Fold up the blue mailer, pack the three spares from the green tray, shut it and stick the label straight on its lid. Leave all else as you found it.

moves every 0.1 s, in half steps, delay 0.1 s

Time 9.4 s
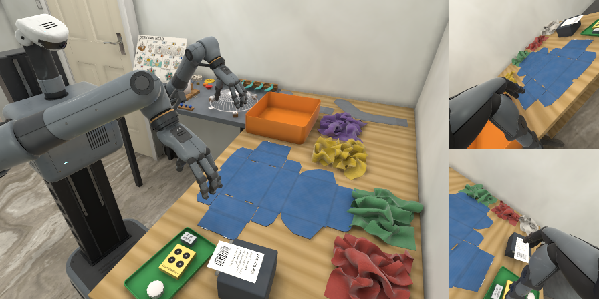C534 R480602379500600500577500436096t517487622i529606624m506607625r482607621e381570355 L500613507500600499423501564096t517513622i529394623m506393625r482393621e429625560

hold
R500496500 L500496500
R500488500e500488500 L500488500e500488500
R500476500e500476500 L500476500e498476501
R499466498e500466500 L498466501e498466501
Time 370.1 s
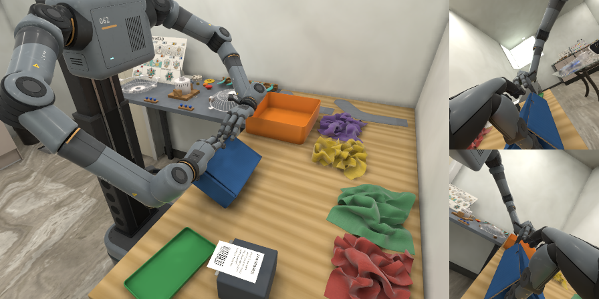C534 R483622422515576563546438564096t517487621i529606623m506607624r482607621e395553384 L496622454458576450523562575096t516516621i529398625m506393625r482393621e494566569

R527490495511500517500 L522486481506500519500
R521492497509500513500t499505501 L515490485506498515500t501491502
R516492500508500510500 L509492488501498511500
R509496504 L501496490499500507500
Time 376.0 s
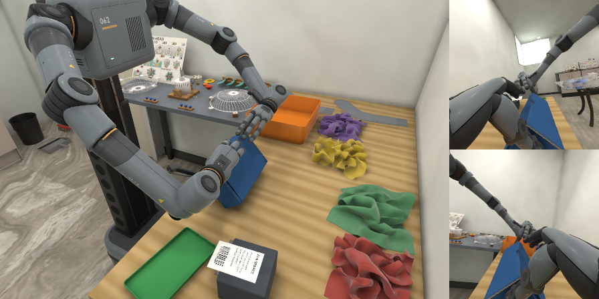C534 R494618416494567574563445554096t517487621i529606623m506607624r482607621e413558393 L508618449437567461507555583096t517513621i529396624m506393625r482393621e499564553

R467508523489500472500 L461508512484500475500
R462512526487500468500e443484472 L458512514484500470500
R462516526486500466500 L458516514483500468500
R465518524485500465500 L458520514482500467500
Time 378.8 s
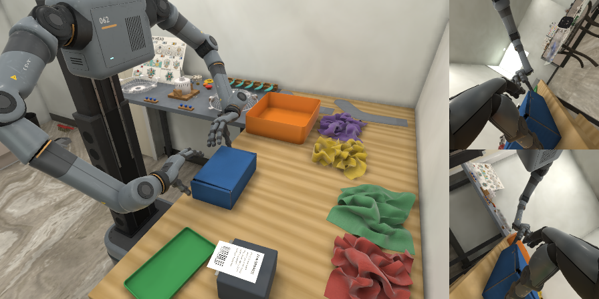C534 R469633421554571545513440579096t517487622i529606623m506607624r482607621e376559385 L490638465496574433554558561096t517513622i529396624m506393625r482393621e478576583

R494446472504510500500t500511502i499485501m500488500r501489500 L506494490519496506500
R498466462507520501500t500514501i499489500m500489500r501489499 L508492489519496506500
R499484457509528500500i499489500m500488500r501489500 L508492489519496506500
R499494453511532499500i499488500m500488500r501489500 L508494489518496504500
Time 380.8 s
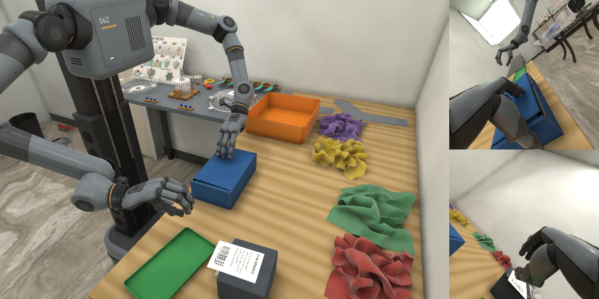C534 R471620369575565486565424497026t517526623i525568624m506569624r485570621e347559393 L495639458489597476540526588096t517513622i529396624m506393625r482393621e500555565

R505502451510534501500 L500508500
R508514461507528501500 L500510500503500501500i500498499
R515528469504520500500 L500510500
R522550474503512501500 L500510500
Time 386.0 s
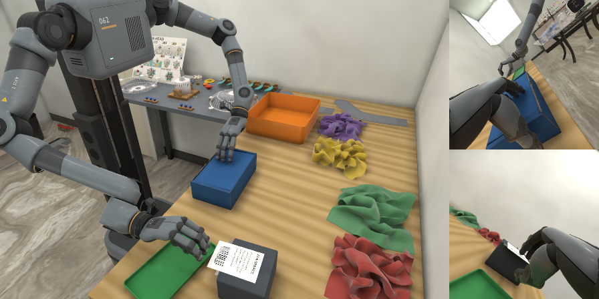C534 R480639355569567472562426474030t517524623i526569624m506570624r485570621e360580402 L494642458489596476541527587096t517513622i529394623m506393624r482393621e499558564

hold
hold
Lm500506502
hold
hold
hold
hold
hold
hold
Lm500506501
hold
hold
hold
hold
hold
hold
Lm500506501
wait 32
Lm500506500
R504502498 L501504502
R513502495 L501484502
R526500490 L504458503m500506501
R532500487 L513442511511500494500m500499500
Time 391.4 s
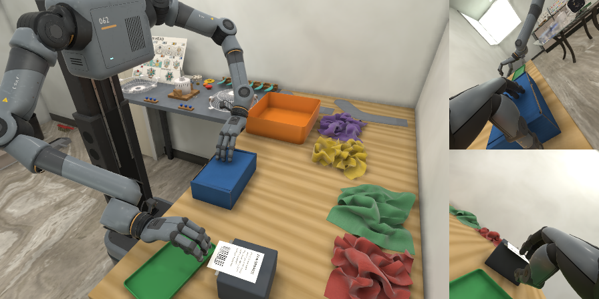C534 R481639355569567472562426474030t517524623i526569624m506570624r485570621e361581402 L494641458489597476540526588096t517513622i529394623m506397624r482393621e500557565

R532498487 L522440524520500491500m500495500
R530500488 L529440532526500490500
R528500489t500501500i500499500m500498500r500497500 L532442537530500488500
R519500492t500504500i500497500m500496500r500495500 L535442540532500487500e510402485
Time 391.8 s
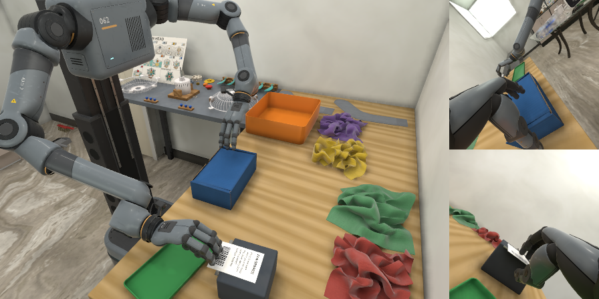C534 R488639352569567472562426474030t517524623i526569624m506570624r485570621e368582401 L499629464495599489542512590096t517513622i529394623m506394625r482393621e505539564

R507500496r500494500 L533446539530498488500m500499500e503414485
Ri500497500m500496500r501494500 L522464527519498492500
Rt500503500i500497500m500496500r501494500 L508484510508500498500
Ri500497500m500496500r501494500
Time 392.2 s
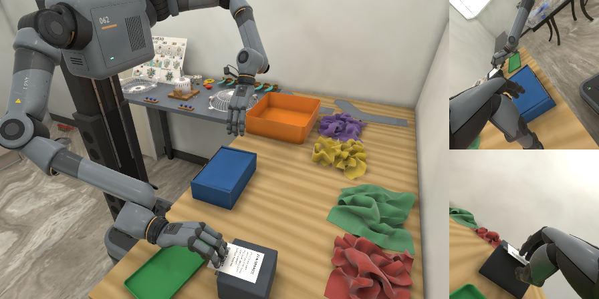C534 R491639351569567472562426474023t517527623i525567624m506566624r486564621e371582401 L506619472505600508541490591096t517513622i529394623m506393625r482393621e506521562

Rt500503500i500497500m500496500r501494500
Rt500503500i500497500m500496500r501494500 L500502500
Rt500503500i500497500m500496500r501494500
Rt500503500i500497500m500501500r500499499 L497500499
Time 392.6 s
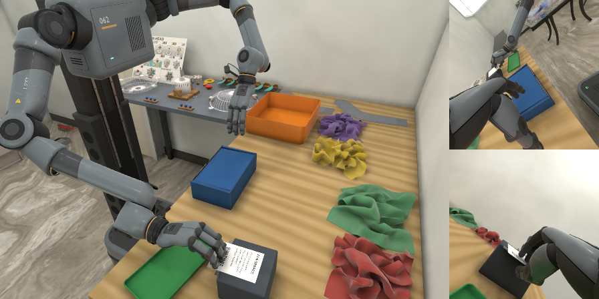C534 R491639351569567472562426474016t517530623i525563624m506561624r487557622e371582401 L507619473504599510541489591096t517513622i529394623m506393625r482393621e506521562

R496502502t500503500i500496500r500500499 L496500497
Rt500503500m500502500
Rt500503500i500496500
Rt500503500i500501500
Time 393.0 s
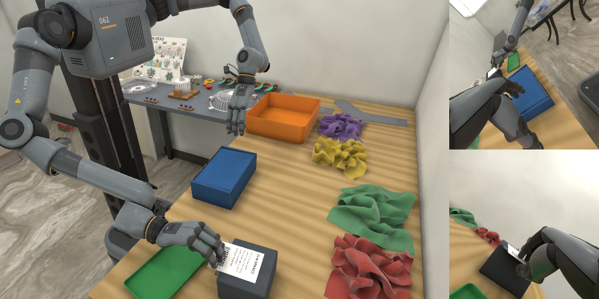C534 R490639351569567472562426475010t517534623i525560625m506562624r487557621e371582401 L506619472504599510541489590096t517513622i529394623m506393625r482393621e506521562

Rt500503500
Rt500504500
hold
Rt500500501
Rt500502499i500497499m500499500
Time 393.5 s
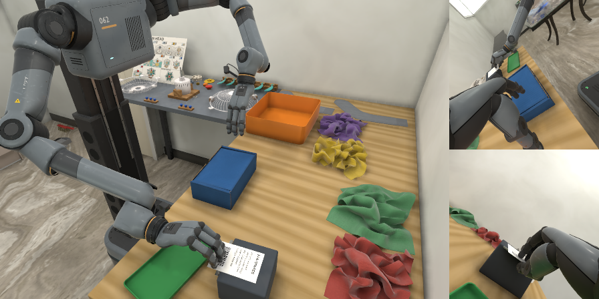C534 R490639351569567472562426475008t517537624i525561625m506562624r486557621e371582401 L506619472504599510541489590096t517513622i529394623m506393625r482393621e506521562

Rt501506497i500495498m500498499r500498499
Rt501509496i500494498m500497499
Rt501508497
hold
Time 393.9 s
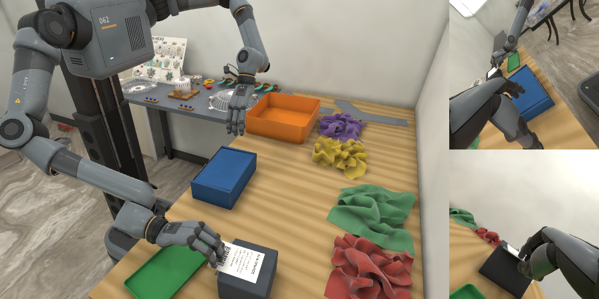C534 R490639351569567472562425475004t517540622i525559624m506561624r487557621e371582401 L506619472504599510541489590096t517513622i529394623m506393625r482393621e506521562

R500504500t501505499 L500500500
Rt501504499m500497499
hold
hold
Rr500498499
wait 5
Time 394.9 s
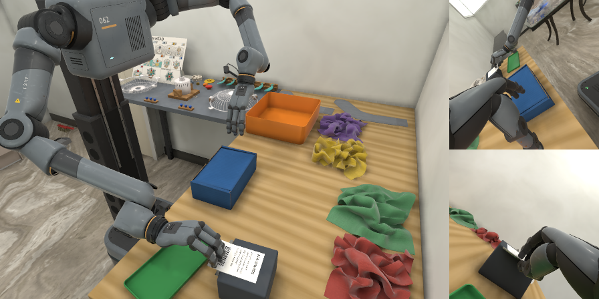C534 R490639351569566472561425475003t517540622i525559624m506561624r487557621e371582401 L506619473504599510541489590096t517513622i529394623m506393625r482393621e506521562

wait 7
Rt500504499
hold
R500502500
R500488500
R500472500
R500456500i500496499m500499500e477496499
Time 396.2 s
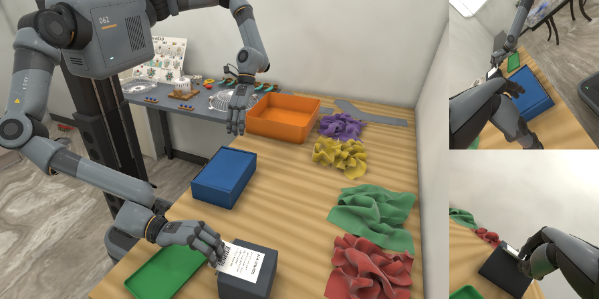C534 R491638351569567472562426475001t517541622i525558624m506559624r487556620e370582401 L506619472504599510541489590096t517513622i529394623m506393625r482393621e506521562

R498444501t501503499r500501500
R500434500r500501500
R502426499500498500500m500499499
R503422501
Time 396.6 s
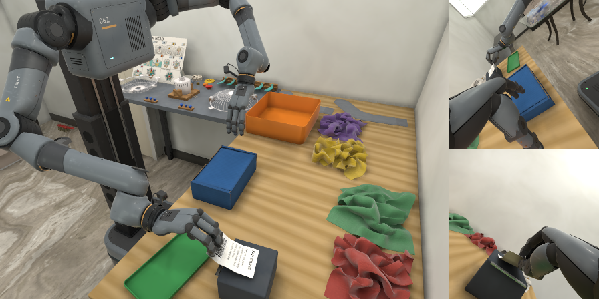C534 R490627351569567472562426474000t517543622i524556623m506559624r487556620e364580400 L506619472504599510541489590096t517513622i529394623m506393625r482393621e506521562

R501428506501496502500
R500446521503488501500m500499500
R500462537503480501500
R500480555503472501500
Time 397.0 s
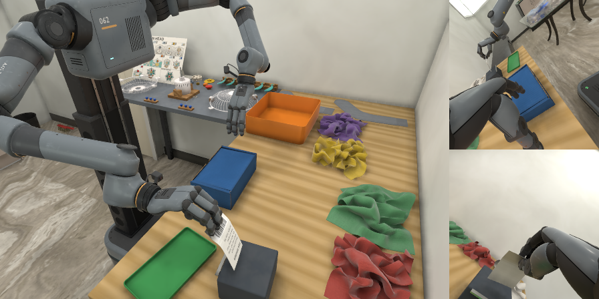C534 R491612353570567475563426477000t517543622i524556623m506559623r487556620e361565390 L506619472504599510541489590096t517513622i529394623m506393625r482393621e506521562

R502492563503466501500
R501500565503464501500m500498499
R500502564503464501500e499578560
R499500564503464501500t500502499e508554544
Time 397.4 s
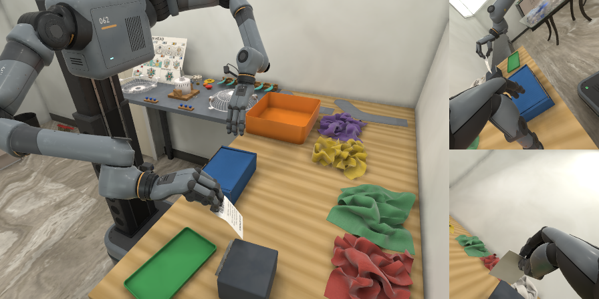C534 R491609367573568493568427492000t517543622i524556623m506558623r487556620e357573396 L506619472504599510541489590096t517513622i529394623m506393625r482393621e506521562

R501498568504462498500e513532525
R503498569504462500500e517518511
R504500566503462501500e521512505
R504500566503462501500t500502500e524508498
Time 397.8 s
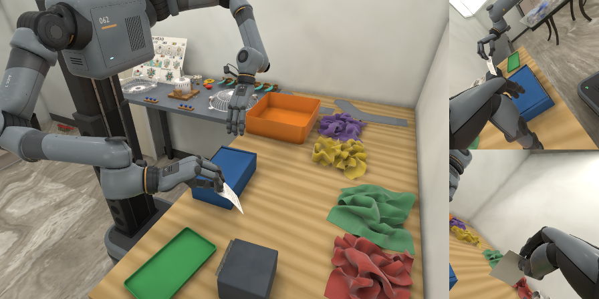C534 R491609382572568515568427509000t517543621i524556623m506558623r487556620e359581403 L506619472504599510541489590096t517513622i529394623m506393625r482393621e506521562

R503500569503462501500
R505498568503464501500
R504500566504464503500
R504500566504464503500t500503499i500498500
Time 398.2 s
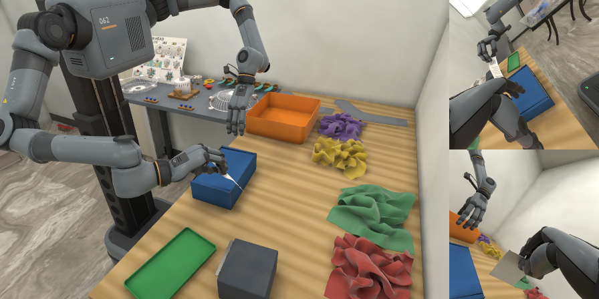C534 R492609397565568535563427526000t517543622i524556623m506558623r487556620e365582403 L506619472504599510541489590096t517513622i529394623m506393625r482393621e506521562

R504500566503462501500m500498499
R505498568503462501500
R505500568503464501500e545496494
R505500568503464501500
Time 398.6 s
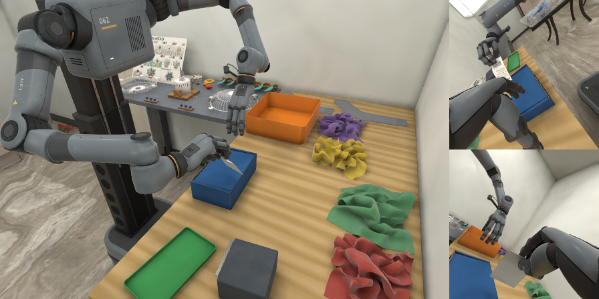C534 R492609413552568552554427542000t516543622i524556624m506558623r487556620e373583402 L506619472504599510541489590096t517513622i529394623m506393625r482393621e506521562

R504500566503464501500
R505506559503468501500
R503514546501476502500
R501512527501486502500
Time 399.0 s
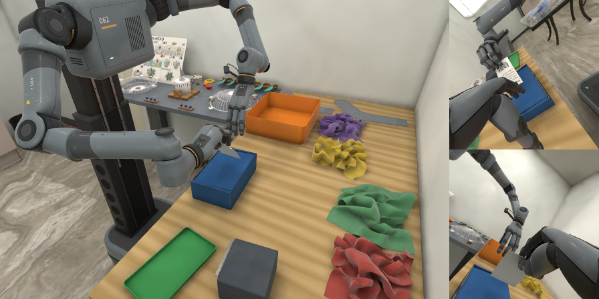C534 R493610427536567565542426553000t516543622i524556624m506558623r487556620e384583402 L506619472504599510541489590096t517513622i529394623m506393625r482393621e506521562

hold
hold
Rm500498499
R500500500
